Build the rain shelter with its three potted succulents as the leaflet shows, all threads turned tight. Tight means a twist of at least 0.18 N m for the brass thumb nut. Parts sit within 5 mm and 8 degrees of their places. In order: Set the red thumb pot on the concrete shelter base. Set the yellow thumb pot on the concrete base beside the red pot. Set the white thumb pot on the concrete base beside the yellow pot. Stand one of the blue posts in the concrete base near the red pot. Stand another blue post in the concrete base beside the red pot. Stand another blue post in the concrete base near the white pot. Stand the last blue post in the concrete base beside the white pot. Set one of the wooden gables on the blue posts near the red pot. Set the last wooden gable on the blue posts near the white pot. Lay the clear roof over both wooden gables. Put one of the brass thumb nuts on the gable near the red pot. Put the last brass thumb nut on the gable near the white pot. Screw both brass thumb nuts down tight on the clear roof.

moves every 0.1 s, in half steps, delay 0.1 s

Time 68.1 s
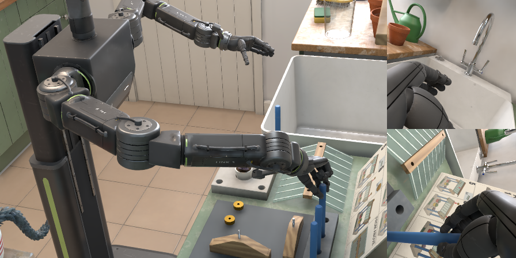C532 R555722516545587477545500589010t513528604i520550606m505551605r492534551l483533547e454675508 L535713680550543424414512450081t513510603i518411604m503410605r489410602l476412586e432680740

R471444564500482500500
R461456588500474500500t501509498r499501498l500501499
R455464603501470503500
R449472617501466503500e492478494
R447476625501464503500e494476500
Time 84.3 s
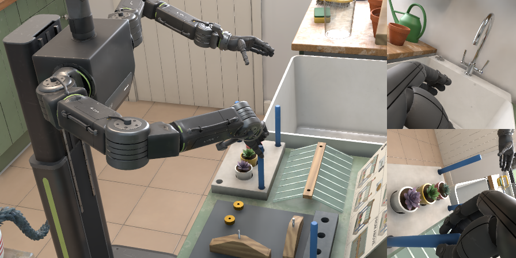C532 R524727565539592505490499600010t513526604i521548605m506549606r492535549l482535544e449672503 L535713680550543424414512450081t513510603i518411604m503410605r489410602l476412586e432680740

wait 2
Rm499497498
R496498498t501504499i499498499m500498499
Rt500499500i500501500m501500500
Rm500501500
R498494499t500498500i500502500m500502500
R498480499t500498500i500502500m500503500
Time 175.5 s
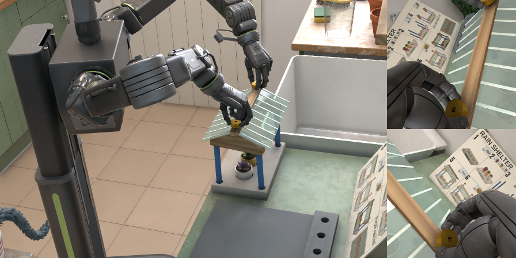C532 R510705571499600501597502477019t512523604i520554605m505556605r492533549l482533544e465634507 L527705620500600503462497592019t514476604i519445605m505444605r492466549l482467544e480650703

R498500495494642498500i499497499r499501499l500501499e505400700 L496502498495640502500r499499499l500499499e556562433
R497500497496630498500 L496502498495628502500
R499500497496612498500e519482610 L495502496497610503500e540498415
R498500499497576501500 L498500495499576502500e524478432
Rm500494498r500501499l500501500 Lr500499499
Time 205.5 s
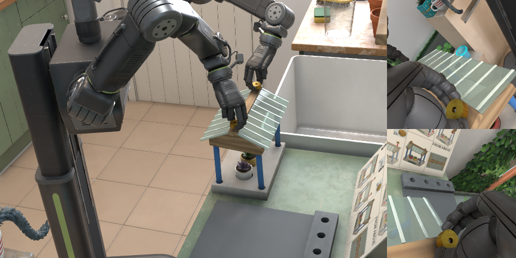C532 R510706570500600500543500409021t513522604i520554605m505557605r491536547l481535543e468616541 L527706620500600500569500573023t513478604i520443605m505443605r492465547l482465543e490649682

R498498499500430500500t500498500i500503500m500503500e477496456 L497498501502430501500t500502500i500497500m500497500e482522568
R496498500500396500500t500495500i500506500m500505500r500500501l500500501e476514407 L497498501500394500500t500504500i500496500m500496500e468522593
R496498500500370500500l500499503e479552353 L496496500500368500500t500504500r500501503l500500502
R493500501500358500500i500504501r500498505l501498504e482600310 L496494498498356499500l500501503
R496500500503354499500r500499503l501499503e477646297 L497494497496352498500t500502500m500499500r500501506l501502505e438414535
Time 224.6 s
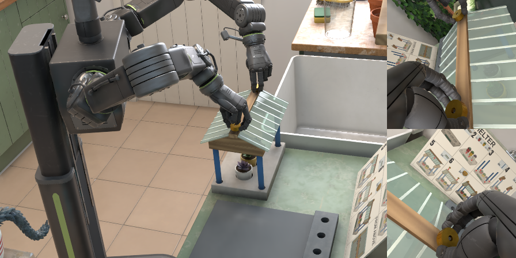C532 R509706568498600501589502455019t512525604i520555605m506557605r492534550l482533545e466630512 L526706617500600502493498600020t514477604i520445605m505444604r492466550l482467545e484654700

R499498493497628497500e506430667 L495500496497618501500e546528417
R500498496497606497500 L496502494499600502500t497489497i500508498r500499499l500499499e532486414
R497498497499570497500 L496502494499566502500e517468433
R497500497500538500500t504512497i499497499r500501499l500501499 L496500494t495490497i499509498m501503499
hold
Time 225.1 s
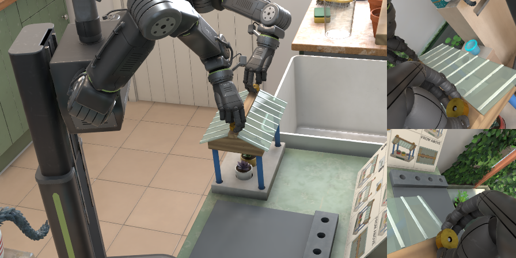C532 R509706567500600500528500404019t510523604i520553605m506556605r492534548l482534544e468615542 L526706618499600499564501577019t516476604i520444605m504446604r492466548l482466544e492658686

Lt493489497r499499499l500499499
Rt507513497r499501499 L496500498
hold
R497498501500496500500t504506499i499499500m500497499 L497500501501498498500t496494498i500504499m501501500
R500498506500492500500t499500500i500499500m500499500r501499500 L500498506501494498500t501500500i500499500m500501500r501501501l500501501
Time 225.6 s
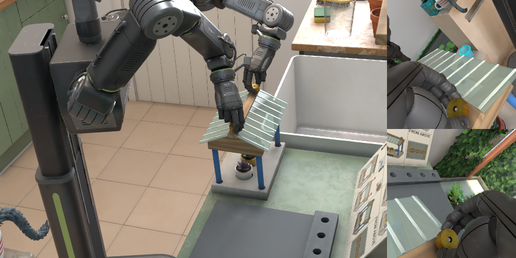C532 R509706567500600500521500402019t510523604i520554605m506556605r491536547l482535543e468616543 L526706617499600500567501574019t515477604i520444605m504446604r491465547l482465543e492656684

R502498512500484500500t499499500i500501500m500501500 L503498514501486498500t500501500m500499500
R504498517500478500500t500499500i500502500m500502500 L506498518500476500500t500501500i499499500m500498500
R502498516500458500500t500498500i500503500m500503500 L506498518500450500500t499502500i500498500m500497500
R502498512500430500500t500498500i500503500m500503500 L502498512500416500500t500503500i500498500m500496500
R500498506502402501500t501495500i500505500m500503500r499500503l500499503e472494443 L500498506500384500500t499505500i500495500m500494501r500500502l500500501
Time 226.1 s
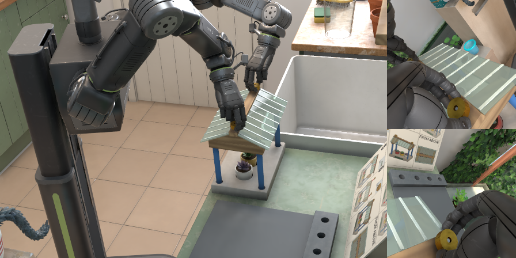C532 R510706569500600499532500405024t510521604i520556605m506559605r492535547l482535543e468615543 L527706619500600500558500582023t516479604i520441606m504445604r492466548l482466544e490656688

R497498503502386501500t502496500i500505500m500503500r499499503e473512404 L497496501500364500500t498504500i500496500m501495501l501501503
R494498500502380501500r500499506l501498503e481540369 L496496498498358499500t497503500i500498500m501496501r499501505
R494498500501380498500l501499503e490578338 L495496496498356499500r499501503l501502503e438392509
R497500497501388498500t501500500m499500500r500500502l500499503e492604334 L496496494496366498500r500501503l500500503
R499500497501402498500t501500500i500501500r500500502l500500502e487612349 L496496494496382498500
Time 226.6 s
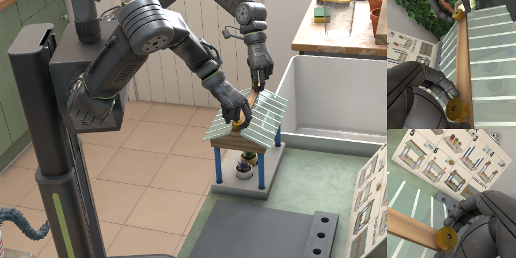C532 R509706571499600499587501451033t512516604i520562605m506563605r492534553l482533547e464619524 L527706621499600502474498597033t513484604i520437606m505438605r492467552l482467547e480643699

R500498496501414498500e483612376 L496496500496398498500r500500502l500499502e440358379
R499498497501420498500r500500502l500500501e478610393 L496496505499404497500e451392384
R498498499503414499500l500500501e470608405 L495496507501398498500l500500501e474440413
R500500500503408499500 L498496504501388498500r500499501e502482444
R500500500503406499500 L502496501500386496500e526512470
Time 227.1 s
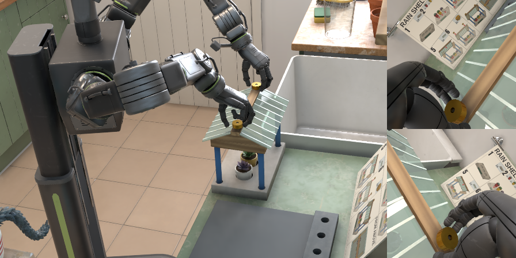C532 R509706570499600499599501513034t512516604i520563605m505562605r492534555l482533549e461640499 L527706620498600500415498553034t513484604i520437606m505438605r492467555l482467550e469619681

R501498498503414499500 L502496501500394496500e539530479
R500498500503438499500 L502496501500422496500e535528484
R500498500501464498500
R499498502
hold
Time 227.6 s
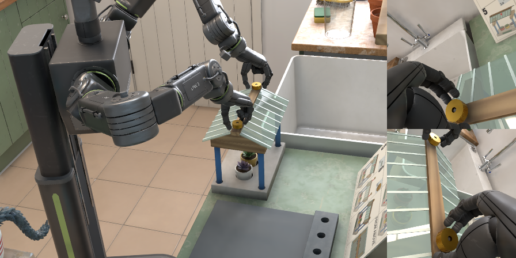C532 R510706570500600500580500560034t512516604i520563605m505562605r492534555l482533550e455650491 L527706620500600499400500493034t513484604i520437606m505438605r492466556l482467550e474622677

hold
hold
Rt500504500i500496500m500496500 L498500504t500496500i500506500m500505500e506508507
R500498500500502500500t500509500i500491500m500490500 L498500506t500490500i500511500m500510500e509514515
R500498500500504500500t500511500i500489500m500489500 L496500505500502500500t500497499i500502499m500502499e511518520
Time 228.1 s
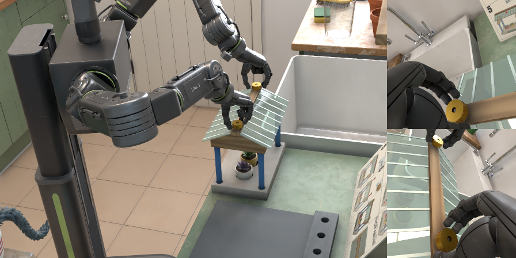C532 R510706570500600500578500562029t513518604i520561605m505560605r492534555l482533550e455650491 L527706620500600500400500490029t513482604i520441606m505440606r492466556l482467550e475622676

Rt500503500i499499500m500499500 L496498505500504500500t501488497i499506498m500506498r500500498l500500499e511518520
R499500502500506500500t501513496i499497498m500496497r500500498l501500499 L497498503500506500500t502479493i498509497m500509496l501500498e511520520
R497500501500506500500t502523491i498492497m500491495l501500498 L498498504500508500500t502474491i498514496m499513495r500500497e510520522
R497500501500512500500t503525490i498488496m500487494r500500497 L497498501500512500500l501500498e510522524
R497498501500518500500t503524490i498487496m499486494l501500498 L497498501500518500500t502475491i498514496m499513495r500500498l500500498
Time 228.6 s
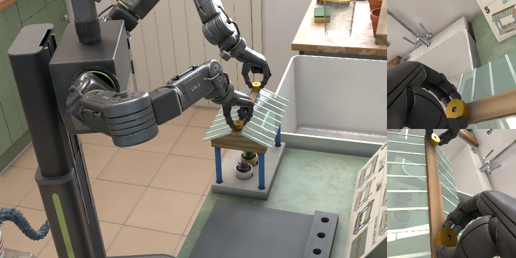C532 R510706570500600500580500559019t512525604i520556605m505557605r492534553l482533548e455650491 L527706620500600500400500494018t514476604i520445605m505444605r492466553l483467548e476625680

R497498501500530500500i498486496m499485494r500500498l500500498 L497498501500528500500t502475490r500500498l500500498
R499498502500542500500t502516495i499491498m500489496r500500498 L497498501500540500500t501475490i498514495r500500498l500500498
R499498502500552500500r500500498l500500498 L498498504500550500500r500500498
R499498502500554500500r500500498 L498498504500554500500t499475490r500500498l500499498
R497498501500540500500t505519494r500500498l500501498 L498498504498542499500
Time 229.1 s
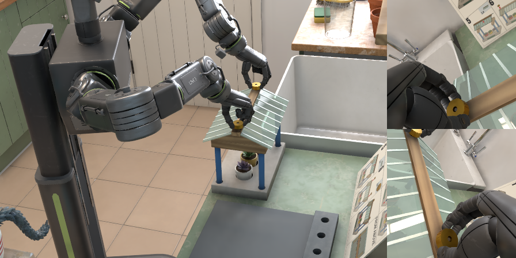C532 R510706570500600500592500538018t510524604i520554605m506557605r492534550l482533545e457648493 L527706620500600500401500517017t517475604i519445605m504446604r492466550l482467545e477629687

R497498501498524499500t507522492i499492497m499487495 Lt495476490r500499498l500499498
Rt509524490i498492497m498486494r499501498
Rt509526490i498491497m498485494l500501499 L497498501500504500500t492476490i499516495l500499499
hold
Rt509525490r500501499 Lt490476490r499499499
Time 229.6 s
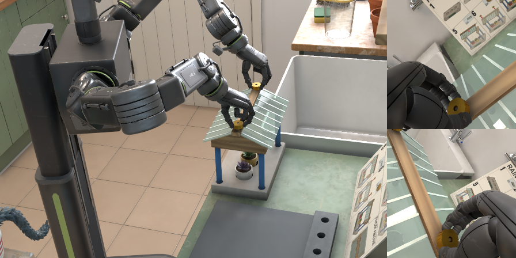C532 R510706570500600500597500525017t509525604i520553604m505557605r491534548l482534543e459646495 L527706620500600500405500531017t519475604i520444605m504447604r492465548l482465543e476631691

hold
R497498501 L497498503500510500500e502512512
R495498502 L494498504500524500500t490476490i497515495m501511495r500499500e505528530
L493498506500534500500
L495498507500536500500t489476490
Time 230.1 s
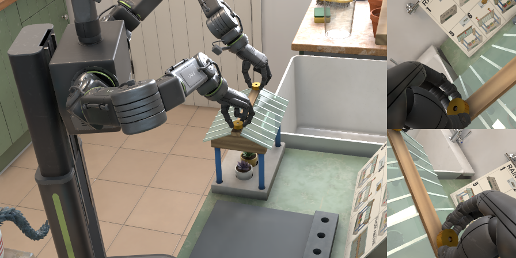C532 R510706570500600500597500525017t510525604i520554604m505557605r492535547l482535543e459646495 L527706620500600500407500537017t518475604i520444605m504446605r491464547l482465543e476633693

R497498503 L496500505500530500500
Rt509525490i498490497r500501500 Lt488476489
hold
hold
hold
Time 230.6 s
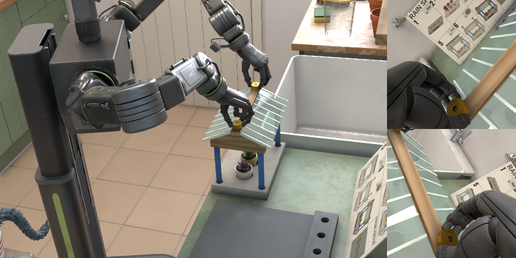C532 R510706570500600500597500525017t512525604i520554605m504556605r492536547l482535543e459645495 L527706621500600500414500550017t517475604i520444606m504446605r491464547l482465543e476636697

hold
L497498503500514500500
R498498499 L497498501500524500500
hold
hold
L497498501500508500500
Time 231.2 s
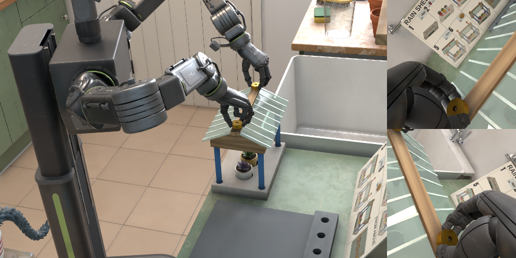C532 R510706570500600500597500525017t513525604i520554605m504556605r492536547l482535543e459645495 L527706621500600500418500557017t517475604i520444606m504446605r491464547l482465543e476637699

hold
hold
hold
R498498499
R498498499500508500500 L495498502500492500500
R498498499500520500500 L495498502500478500500
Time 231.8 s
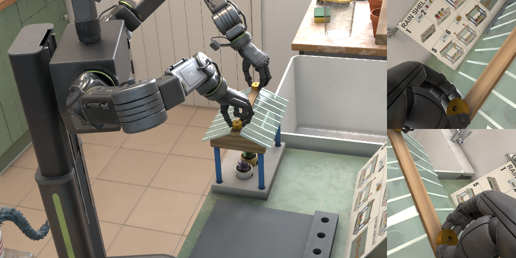C532 R510706570500600500597500525017t513525604i520554605m504556605r492536547l482535543e459645495 L527706621500600500419500559017t517475604i520444606m504446605r491464547l482465543e476638699

R496498498500528500500 L495500502500468500500
R496498498501530498500 L495500502500466500500t488477490i499515495
R496498498501526498500 L497500503500472500500
Rt505524490
hold
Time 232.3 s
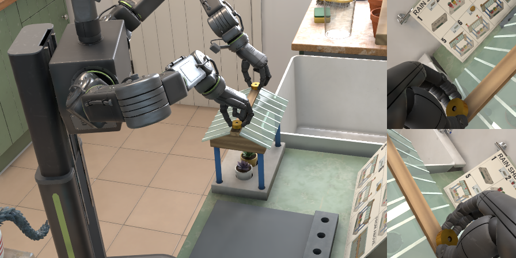C532 R510706570500600500599500510017t513525604i520554605m504556605r492536547l482535543e461644498 L526706620500600500410500544018t514475604i521445605m505444605r491464547l482465543e477636696

Li498513496
hold
hold
R498498499499512502500
R498498499499522502500
R498498499499522502500e511484520
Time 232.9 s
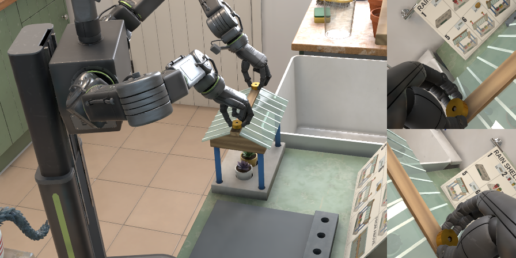C532 R510706570501600500600499506017t512525604i520554605m504557605r492536547l482535543e462643499 L526706620500600500409500541018t513475604i522445605m505444605r491464547l482465543e477635696

hold
hold
R497498497 L497498503
hold
Rt508524490m500484493
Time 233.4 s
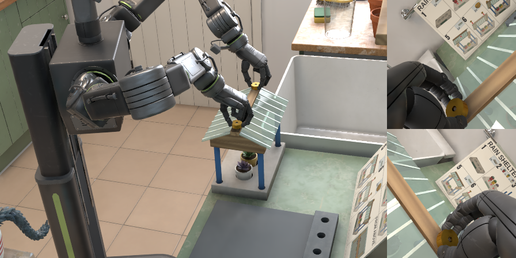C532 R510706571500600500600500497017t511525604i520553605m505557605r492536547l482535543e464641501 L526706620500600500409500541017t513475604i522445605m505444605r491464547l482465543e477636696

R497498501500500500500 L497498501500500500500
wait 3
R497498501500500500500 L497498501500500500500
hold
Rt509525490 Lt494478490i497513495
hold
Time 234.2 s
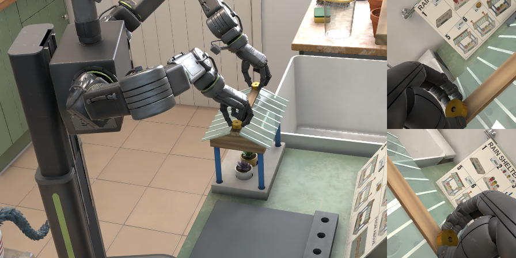C532 R510706571500600500600500498017t511525604i520553605m506557605r492536547l482535543e464641501 L526706620500600500408500540017t512475604i522446605m505444605r491464547l482465543e477635695

hold
Rt505513496i499495499m499492497 Lt496488496i498506498m500507497
Rt499500500i500499500m500499500 Lt500499500i500499500m500500501
Rt500499500i500501500m500501500 Lt500501500m500499500
Rt500499500i500502500m500502500 Lt499501500i501499500m500498500
Rt501499500i500503500m500502500 Lt498502500i500498500m500498500
Rt501498500i500503500m500502500 Lt499502500i500498500m500497500
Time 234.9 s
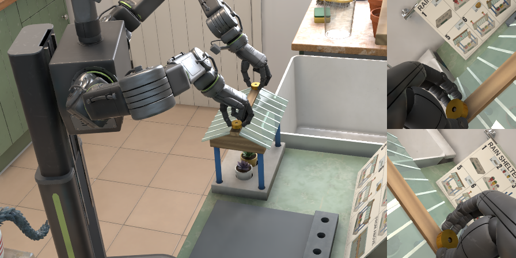C532 R510706571500600500600500498022t511522604i520555605m506559606r492536547l482535543e464641501 L526706620500600500408500540022t513477604i522444605m504442606r491464547l482465543e477635695

Rt501491500i500509500m500507500r500500501l500500501 Lt500509500i499492500m500492500r500500501l500501502
Rt501488500i500511500m500510500r500498505l500499504 Lt500512500i499489500m501490500r500503503l501502503
Rt501491500m500507500r500499504 Lt501510500m501494500r500502505l500502504
Rl500499502 Li499496500r500501503
Ri500502500r500500502l500500501 Li499499500r500500502
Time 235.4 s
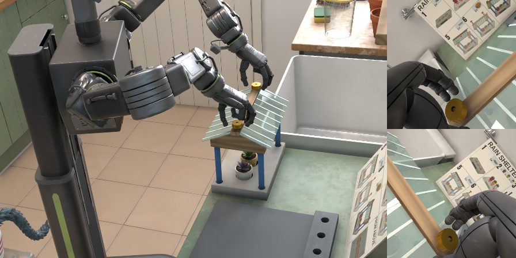C532 R510706571500600500600500498043t512512604i520567605m506568606r492534551l482534547e464641501 L526706620500600500408500540044t512489604i521432605m505432606r492466551l482467546e477635695

Rl500500501 Lr500500502l501500501
R498500499 Ll501500501
R497500497498502499500r500500502l500500501 L498500504r500500502l501500501
R497498497l500500501 Lr500500502l500500501
Rr500500502l501500501 L501498503l500500502
R498496499500502500500l501499502 L501496498500502500500
Rl500500501 L501496498r500500501
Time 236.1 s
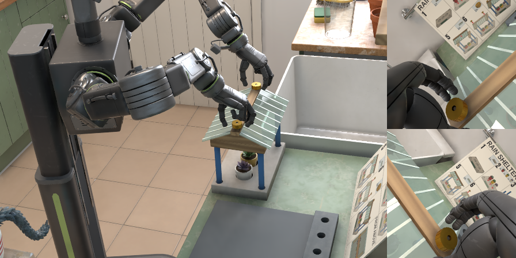C532 R510706570500600500600500497045t512511604i520568605m506568606r492534554l482533548e463641501 L527706621500600500408500540045t513490604i520432605m505432606r492466555l482467549e477636696

R500492500l500500501 L501492498
R499484502 L500484500
R497468501 L498468499
R495452502 L495452502
R486438498 L488438504
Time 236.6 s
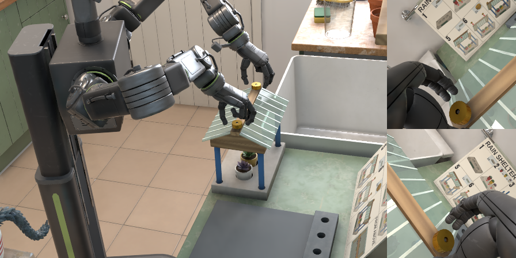C532 R510704570500600500600500496045t512511604i520568605m506568606r492534555l482533550e463641501 L527704620500600500409500541045t513490604i520432605m505432606r492466556l482467550e476635696

R475428498e464472493 L475428509
R465428496e452462495 L467428512
R463434495e451460497 L462434512
R467446497 L467448512
R475462498 L476462510
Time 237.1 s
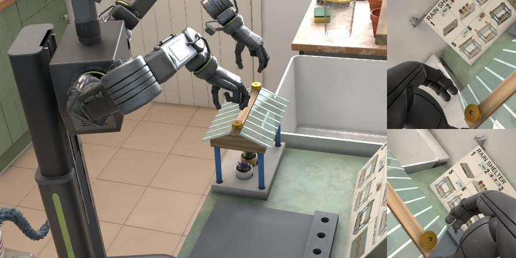C532 R506691569500600500600500496045t512511604i520568605m506568606r492534555l482533550e455635500 L523691622500600500409500541045t513490604i520432605m505432606r492466556l482467550e470631699

R484478498 L486478507
R492488499
hold
L496496500
hold
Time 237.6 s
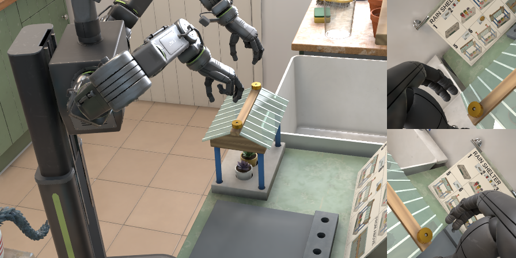C532 R502686569500600500600500496045t512511604i520568605m506568606r492534555l482533550e452633499 L520686623500600500409500541045t513490604i520432605m505432606r492466556l482467550e468629701

hold
hold
hold
hold
hold
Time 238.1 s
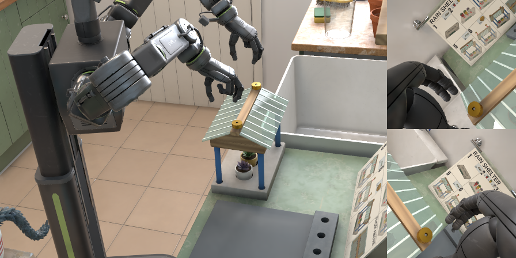C532 R502686569500600500600500496045t512511604i520568605m506568606r492534555l482533550e452633499 L520686623500600500409500541045t513490604i520432605m505432606r492466556l482467550e468629701

hold
hold
hold
hold
hold
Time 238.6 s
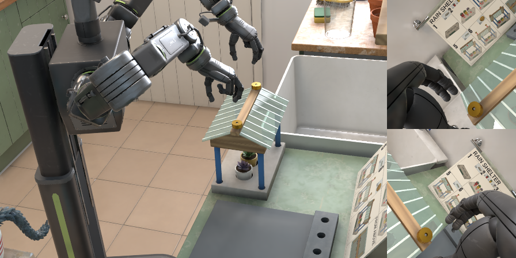C532 R502686569500600500600500496045t512511604i520568605m506568606r492534555l482533550e452633499 L520686623500600500409500541045t513490604i520432605m505432606r492466556l482467550e468629701

done
